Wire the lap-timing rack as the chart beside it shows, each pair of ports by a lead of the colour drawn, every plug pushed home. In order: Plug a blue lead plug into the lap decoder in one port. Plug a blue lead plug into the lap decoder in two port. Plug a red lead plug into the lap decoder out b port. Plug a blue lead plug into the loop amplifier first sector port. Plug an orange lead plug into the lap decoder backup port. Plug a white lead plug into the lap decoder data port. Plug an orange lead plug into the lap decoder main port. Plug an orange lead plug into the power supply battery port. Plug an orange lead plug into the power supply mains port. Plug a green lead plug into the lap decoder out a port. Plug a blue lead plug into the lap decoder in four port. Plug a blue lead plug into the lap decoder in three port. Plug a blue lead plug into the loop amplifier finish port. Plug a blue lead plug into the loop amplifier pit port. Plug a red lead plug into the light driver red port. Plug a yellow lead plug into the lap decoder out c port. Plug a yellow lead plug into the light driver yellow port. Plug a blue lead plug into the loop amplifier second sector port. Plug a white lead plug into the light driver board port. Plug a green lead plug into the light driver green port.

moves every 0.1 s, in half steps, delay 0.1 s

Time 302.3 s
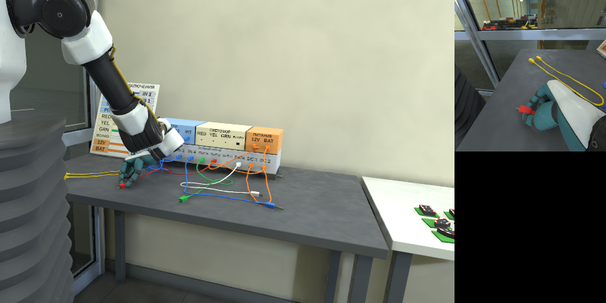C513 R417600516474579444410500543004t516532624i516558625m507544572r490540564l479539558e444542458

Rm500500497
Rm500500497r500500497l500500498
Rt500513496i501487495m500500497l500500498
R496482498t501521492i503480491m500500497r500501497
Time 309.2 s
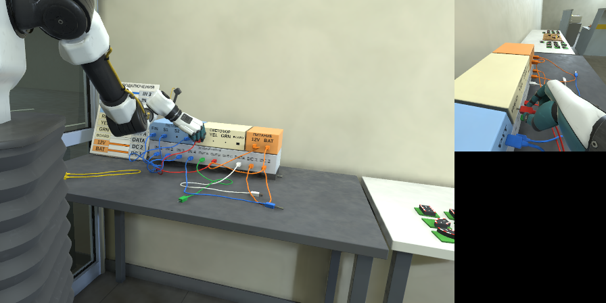C513 R477567567525581553591499458003t514534624i516558625m507545562r490543556l478542551e431535472

R502496513502510501500
R501496512500510500500
R500496513500510500500t509530487
R500496516
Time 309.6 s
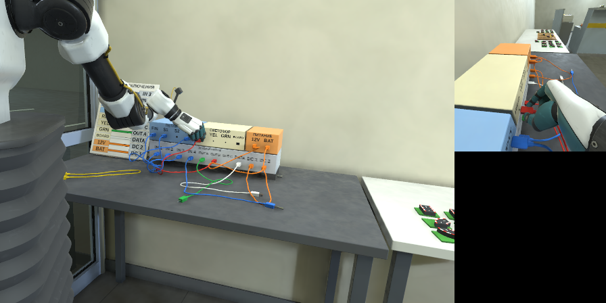C513 R478567568528581552588500452002t512534624i516558625m507545562r490543556l478542551e429531477

R502496517
R504496518503502499500
R502496517503504499500t511529487
hold
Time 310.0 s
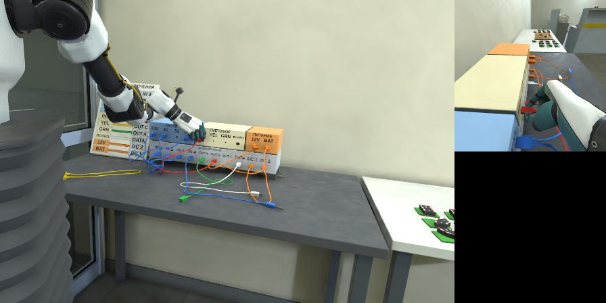C513 R478567569530581550586500448002t511535623i516559625m507545562r490543556l478542551e427527480

Rt508529487
hold
R501496512
R502496510500500500500t507522491i505475489
R500496504t502507498i501491497
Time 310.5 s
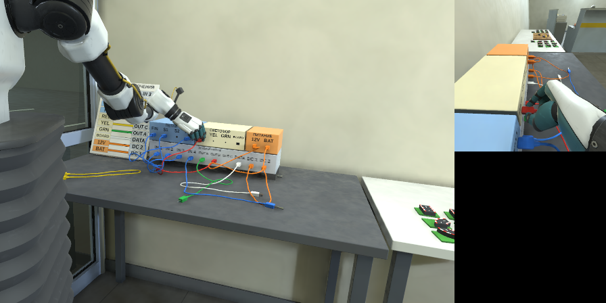C513 R478567570531581550585500447001t509536623i516559626m507545562r490543556l478542551e427526481

R498496499t500499500i500501500
R499496497t501497500i500502500
Rt501495500i500504499
Rt504490501i500508499m500499505r500498504l500499504
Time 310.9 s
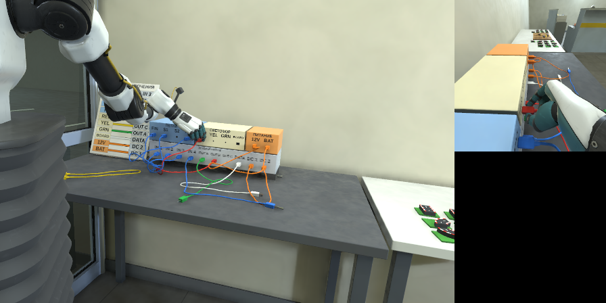C513 R478567570531581550585500447005t509534623i515562626m507545562r490543556l478542551e427527481

Rt504492501m500499504l500499503
Rt504495501i500504500m499499508r500498507l501498506
Ri499500501m499499507r500500504l500500503
Ri500499500m500500506r500500504l500500503
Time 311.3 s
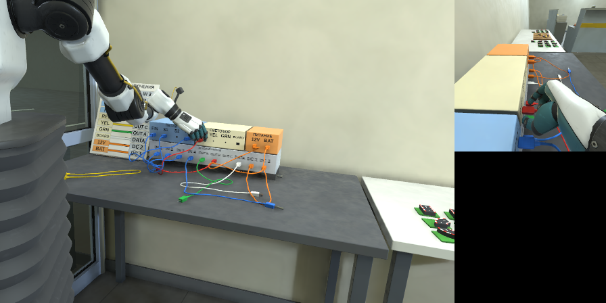C513 R478567570531581550585500447016t513526624i515569625m507544566r490541559l478540554e427527480

Rm500500502l500500502
R497488489500496500500i500499500m500500502r500500502
R494472474503490499500
R491460461503484499500t501500500r500499501l501500501
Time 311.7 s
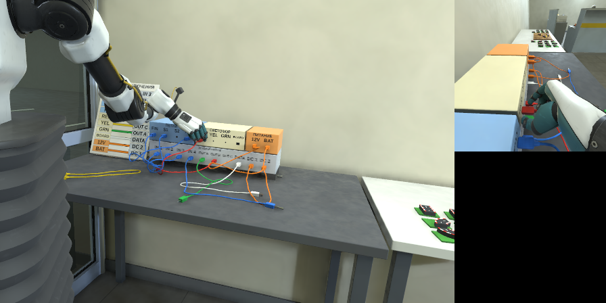C513 R478566569531581550585500448016t514525624i515569625m506543573r490541565l478540558e428528479

R489458458500472500500r500499501
R487462461500458500500
R486474467500450500500l500499500
R483486477500446500500
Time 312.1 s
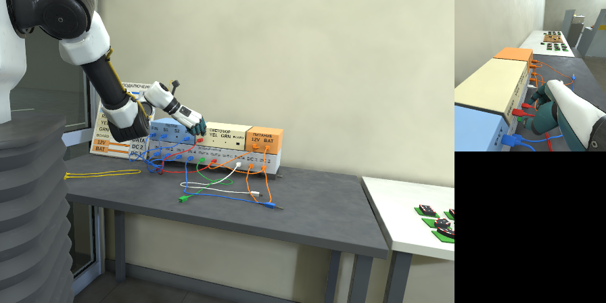C513 R476559562520581556594500466016t515525624i515569626m506543574r490540566l479540559e435540466

R479498484500446500500
R477504488503444499500
R481504490503458499500
R490500493502480501500
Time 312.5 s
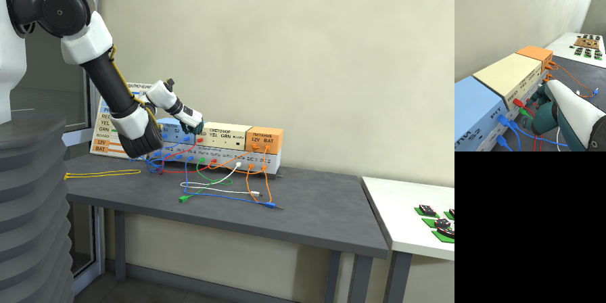C513 R471559558498580559600500505016t515525624i515569626m506543574r490540566l479539559e447545451

R496496498
hold
hold
R498496499 B500505500
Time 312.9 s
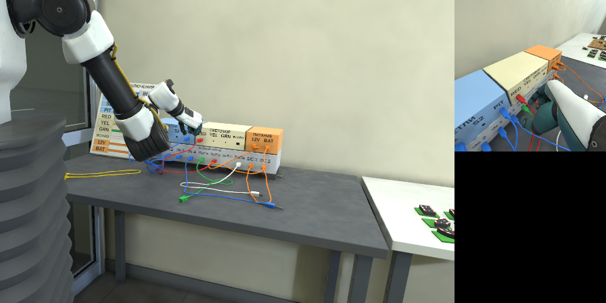C513 R469559558492580559599500514016t515525624i515569626m506543574r490540566l479539559e450545448

B502516499
B503531499
B504545499
B505555498
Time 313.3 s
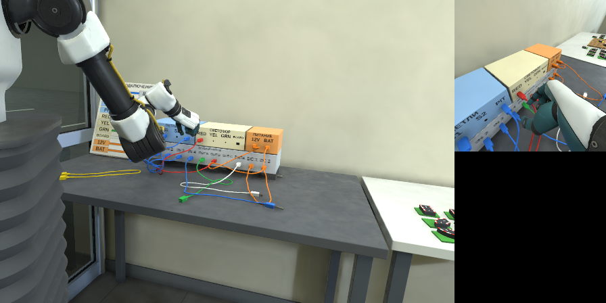C513 R465559557492580559599500513016t515525624i515569626m506543574r490540566l479539559e443545447

B506559498
B506555498
B505548499
B504537499
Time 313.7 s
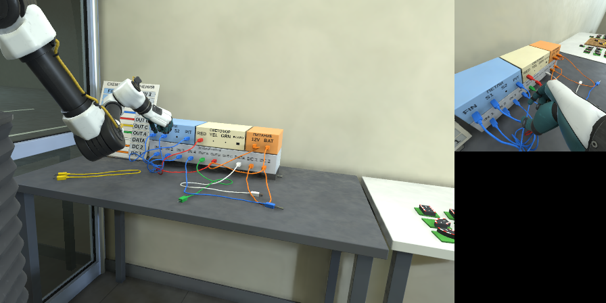C513 R442558553493580560599499513016t515525624i515569626m506543574r490540566l479539559e420545444

B502522499
hold
hold
hold
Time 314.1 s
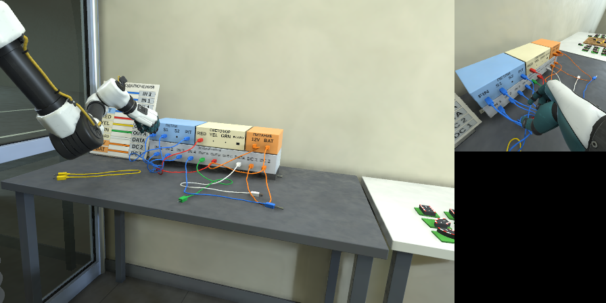C513 R430558552493580560599499512016t515525624i515569626m506543574r490540566l479539559e411545442

hold
hold
hold
hold
